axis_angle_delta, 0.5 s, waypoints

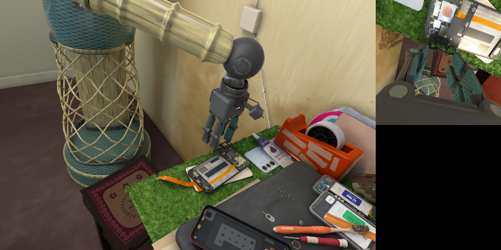R 777 368 47, -5 -2 -100, 44 -90 0, 47. Camera 1207 126 455, -74 26 -62, 24 96 11

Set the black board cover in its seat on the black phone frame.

position: -0.4 1.7 -0.6; rotation: 0.65 -0.75 -0.13 0.3; gripper: 4.3
